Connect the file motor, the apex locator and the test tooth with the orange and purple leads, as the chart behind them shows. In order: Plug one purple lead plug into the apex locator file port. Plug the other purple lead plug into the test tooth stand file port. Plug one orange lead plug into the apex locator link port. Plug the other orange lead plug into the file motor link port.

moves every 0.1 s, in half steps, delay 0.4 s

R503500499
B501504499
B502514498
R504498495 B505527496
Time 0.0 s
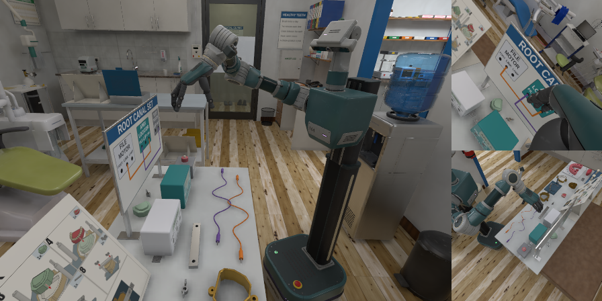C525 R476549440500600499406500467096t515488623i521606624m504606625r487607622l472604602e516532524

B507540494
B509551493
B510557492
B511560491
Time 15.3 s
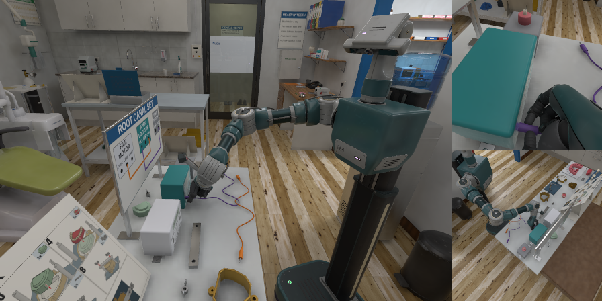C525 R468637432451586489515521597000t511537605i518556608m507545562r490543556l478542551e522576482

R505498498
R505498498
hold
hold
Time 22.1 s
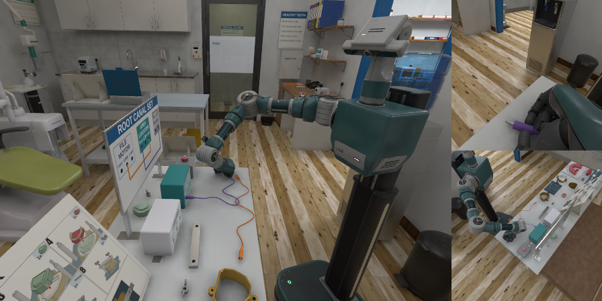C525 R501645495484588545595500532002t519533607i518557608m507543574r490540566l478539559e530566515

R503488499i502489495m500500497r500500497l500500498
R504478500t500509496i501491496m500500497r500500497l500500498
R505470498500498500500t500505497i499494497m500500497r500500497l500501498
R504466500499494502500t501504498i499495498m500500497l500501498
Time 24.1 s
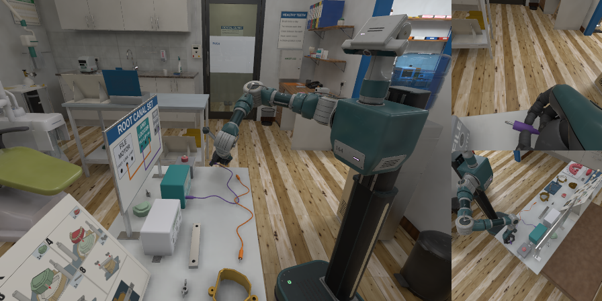C525 R489634494454588511546513588001t518534606i519556608m507545562r490543556l478542551e537556526

R482508501493466501500t500505498i501495497
R487506501495472502500t500506497i501493496e524512525
R492504499497482501500t501505498i501495497e519516521
hold
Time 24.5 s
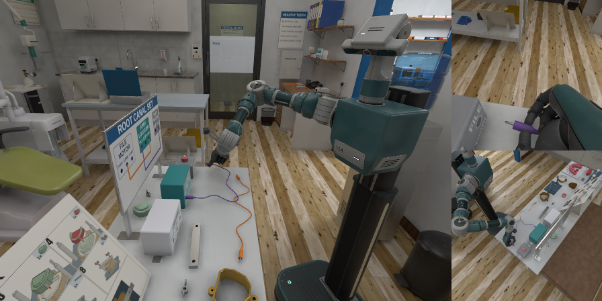C525 R484636495451587494519517597001t519534606i519556608m507545562r490543556l478542551e542556532

hold
R503498499
hold
hold
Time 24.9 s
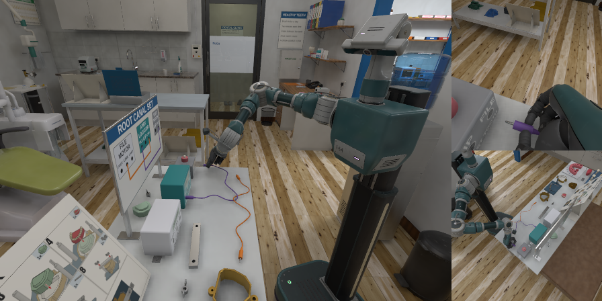C525 R481637494453587483502520598001t519534606i519556608m507545562r490543556l478542551e547558537

R491500501
R480500502500502500500
R478500502
R480498500
R485498500
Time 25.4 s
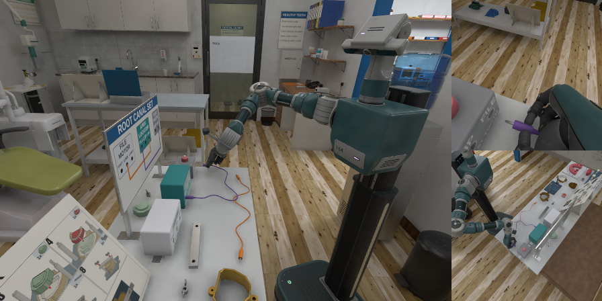C525 R481637494453586483502520598001t519534606i519556608m507545562r490543556l478542551e547559537

R490498498
R492498499
R494498498
R498498499
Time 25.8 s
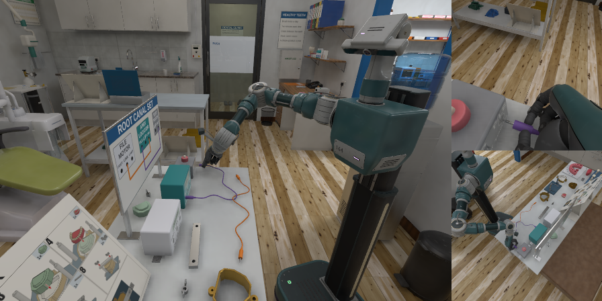C525 R476638495453587483503520598001t519534606i519556608m507545562r490543556l478542551e545559535

hold
Ri501494496
R501498498t500507497i501493496
Rt501510495i502490494
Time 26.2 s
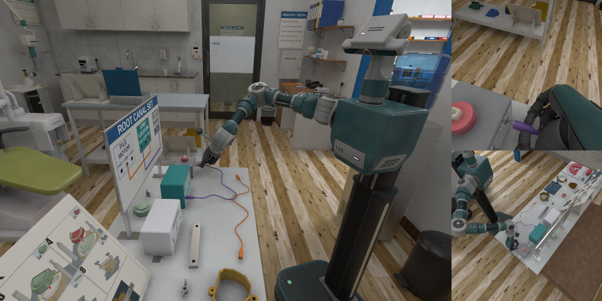C525 R474638495453587483503520598001t519534606i519556607m507545562r490543556l478542551e544559534

Rt502516491i503485490m500500501r500500501
Rt502520488i503481486
R498496495
R495496496t502518491i503483489m500501499r500500499
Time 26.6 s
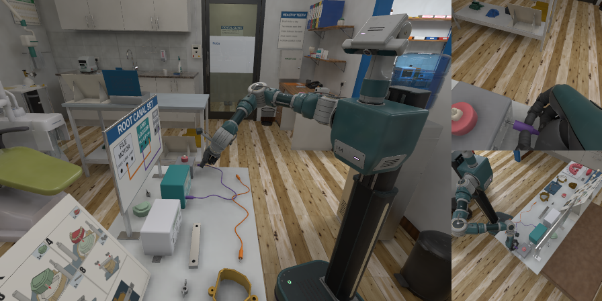C525 R474638495453586483503520598001t519534606i519556607m507545562r490543556l478542551e544559534

R491496496t502513494i502487492l500501499
R489496495t502515492i503485490
R487496495t503517491i504483488
R485496494499500502500t503519489i504481486
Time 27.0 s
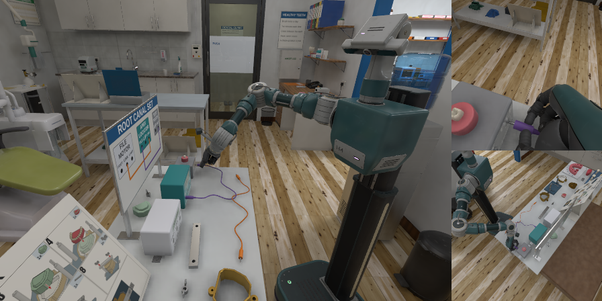C525 R474637495453587484503520598000t518535606i519556607m507545563r490543557l478542551e544559534

R483496495t504520488i505479485l500499501
R480496496
R478494495
R483496495l501500500
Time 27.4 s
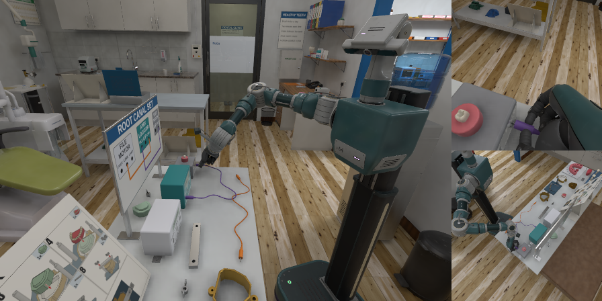C525 R472637495453587484504520598000t518536606i518557608m507546562r490543556l478543550e543559533

Rt503520487
hold
hold
hold
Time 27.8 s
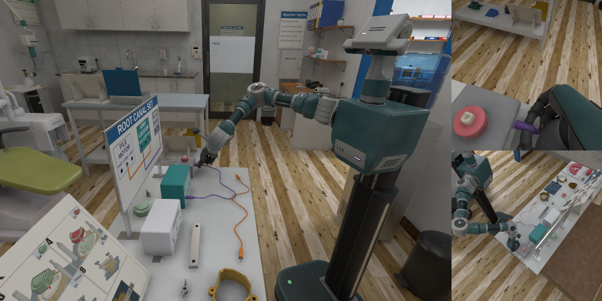C525 R471637495453587484504521598000t517536606i518557608m507546562r490543556l478542551e542559532

R495496496
R503498499
R504498500
R507498499
hold
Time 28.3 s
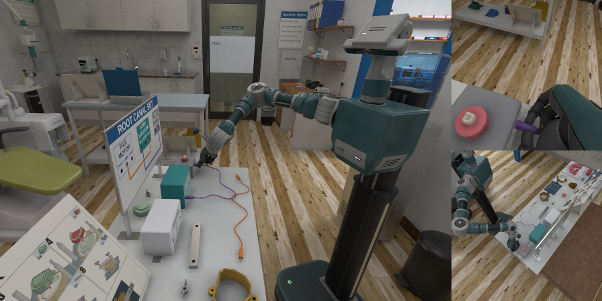C525 R471637495452586484504521598000t516537605i518557608m507546562r490543556l478542551e542559532

hold
Rt502516490i503484489
Rt500506497i501494497
Rt500499500i499500500
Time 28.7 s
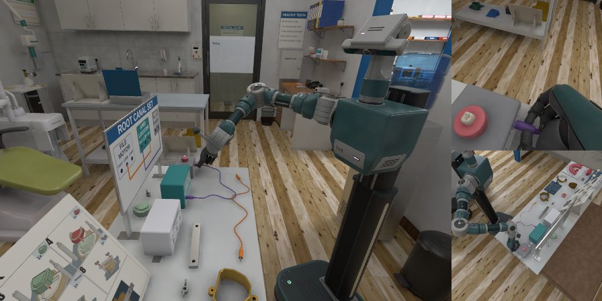C525 R471637495452586483503521598000t517536606i518557608m507546562r490543556l478542551e543559533

Rt500498500i499501500
Rt500498500i500502500
Rt500498500i500502499
Rt500494501i499506499m500499502r500499501l500499501
Rt500492501i499509499m500498506r500499502
Rt500495501i499506500m500498507r500498506l501498505
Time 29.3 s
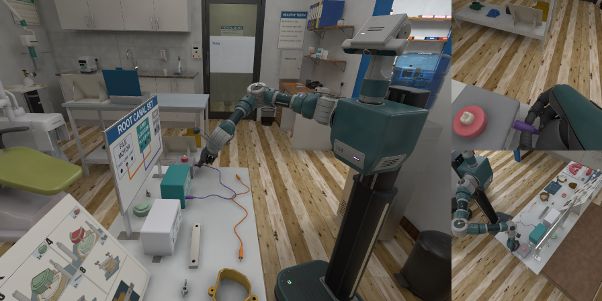C525 R471637495452586483503521598003t517535606i518559609m507546562r490543556l478542551e543559533

Rt500498500m500499507r500499504l501499504
Rm500500506
Rr500498503l500500502
Rr500498503
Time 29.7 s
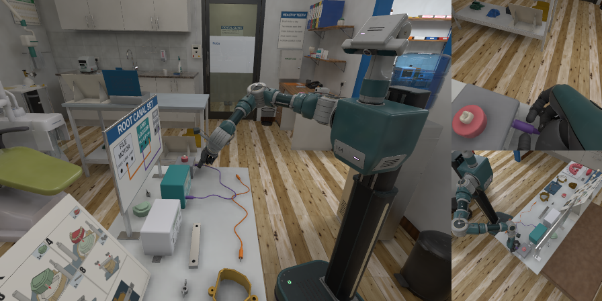C525 R471637495452586483503521598011t517529607i517565608m507544565r490542557l478541551e543559533

Rr500499503l500500502
Rr500500502l500500502
Rm500500501
R507488499r500501501
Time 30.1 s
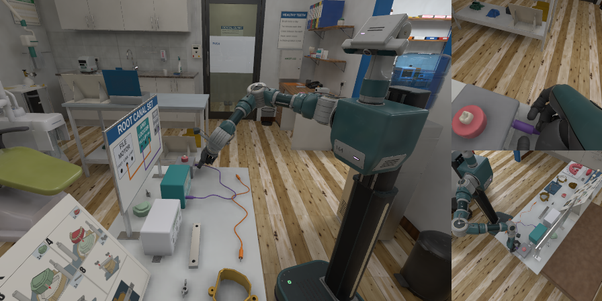C525 R471637495452586483503521598014t517527607i517567608m507543573r490540561l479540556e543559533

R513478499r500501501l501500501
R523468497500502500500
R531464493502506501500
R540468488504514500500e499486497
R546478482504524500500
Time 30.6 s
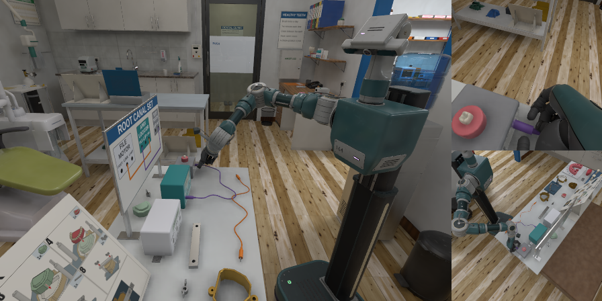C525 R472637495452586483503521598014t517527607i517567608m507543574r490539565l478540558e543559534

R547486476504532500500
R548492474505536498500
R548496472508538497500
R548498472508538497500
